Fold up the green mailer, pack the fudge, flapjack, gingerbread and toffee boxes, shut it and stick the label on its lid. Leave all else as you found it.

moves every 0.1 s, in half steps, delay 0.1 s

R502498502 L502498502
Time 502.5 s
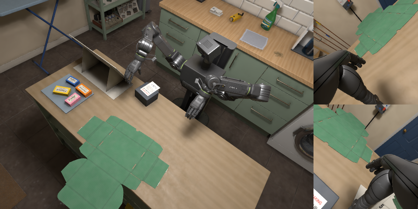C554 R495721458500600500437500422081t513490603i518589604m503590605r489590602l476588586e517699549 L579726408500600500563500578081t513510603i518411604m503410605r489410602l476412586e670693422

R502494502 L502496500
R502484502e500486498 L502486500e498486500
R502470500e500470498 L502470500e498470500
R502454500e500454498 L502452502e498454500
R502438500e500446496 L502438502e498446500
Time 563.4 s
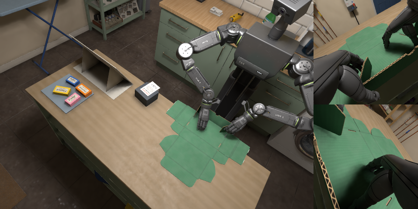C554 R609766413499600500490499401081t513489603i517589604m503589605r490589602l476588586e566688487 L646756404471595514569510572056t513492605i517420606m504426605r490424602l477423591e735694376

L486504501t500497500i500499500m500505500r500504500l500506500
L492502501500496502500t500497500m500505500r500505500l500505500
L496502502t500497500m500505500r500505500l500505500
L498502502t500497500m500505500r500505500l500505500
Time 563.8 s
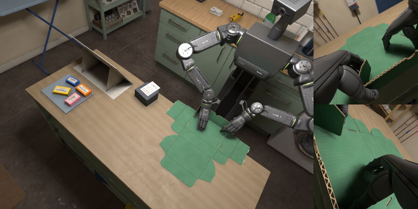C554 R608766413499600500490499400081t513489603i517589604m504589605r490589602l476588586e566688487 L644756404471595513567510574051t513489605i517418605m504432605r490429602l477432592e733695376

L498502502t500497500m500505500r500505500l500505500
L498502502498498500500t500497500m500501500r500505500l500505500
L498502502t500496500r500505500l500505500
L500504504r500505500l500505500
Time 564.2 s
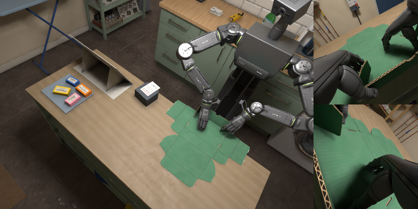C554 R608766413499600500490499401081t513489603i517589604m504589605r490589602l476588586e566688487 L644756405470595513566511574046t513486605i517418606m504436606r490435602l477438592e733696376

L500504502500498502500t500496500m500499500r500505500l500505500
L500502502t500496500r500506500l500505500
L498502502500498502500t500496500r500505500l500505500
L498502504t500495500r500506500l500505500
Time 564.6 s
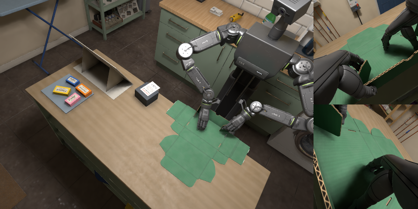C554 R609766413499600500490499400081t513489603i517589604m504589605r490589602l476588586e566688487 L644757406469594512565512575043t513482605i517418606m504434606r490442602l477444592e733697376

Lt501493498i500503500m500503499r500489500l500485500
L498502502498498500500t502479493i500512501m500507498
L498502502t504468486i500520501m500512497
Rm500507501 L498502502498498502500t504469485i500519500m500512497
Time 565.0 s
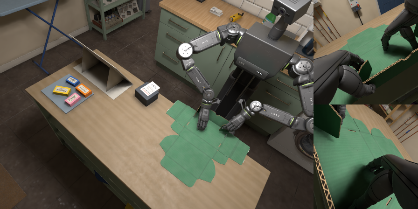C554 R609766413499600500490499401081t513489603i517589604m504589605r490589602l476588586e566688487 L644757407469594511565513575028t513472602i517426606m503437605r490434603l476432592e732698377

L498502502t503478489i500516498m500514496r500500499l501500500
Rm500503501 Lt500493499i500510497m501515496r500507500l500507500
Lt500497501i500506497m501517495r500511500l500511500
Rm501502501 Lt500493498i500507497m501517494r500509500
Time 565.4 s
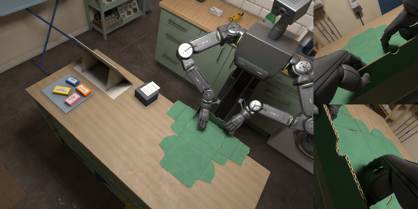C554 R609767413499600500490499400081t513489603i517589604m503592605r490589602l476588586e566688487 L644757407468594510564514575003t514457598i517440605m503443604r490436602l477434592e732699377

Lt501486494i500508498m500517494
Rm501501501 Lt502480489i500507498m500516493
Rm501500502
Rt500505501m501497501 Lt502479489i500510498m502518492r500503500l500502500
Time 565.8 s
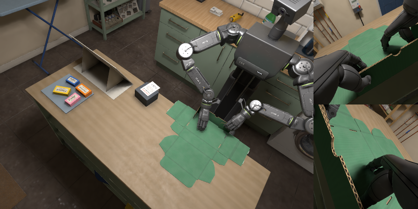C554 R609767413499600500490499400081t513490603i517589604m503593604r490589602l476588586e566688487 L644757407468594510564514575003t513459600i517442604m502445605r490442602l477441592e732699377

Rt500511503i500497501m500494501 Lm502519492
Rt500518504i500494502m500492502 Li500511497m502520491l500502500
Rt500512502i500494502
Rt500506501i500496501m501494502
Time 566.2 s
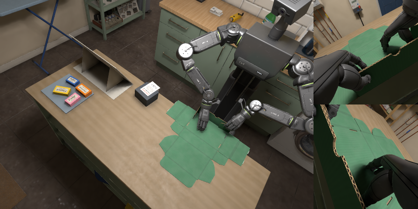C554 R609767413499600500490500400080t513497605i517586605m503592603r490589602l476588586e566688486 L644756407467594510564515575002t513458601i517441605m499446605r489445602l476443592e732699377

Rt500501500i500499500m501495502
Rt500499500i500501500m501496502 Lm505520490
Rt500497499 Lt501485492i500508498m504514494
Rt500497499i500501500m501497502 L494504496t500495497i500503499m502506498
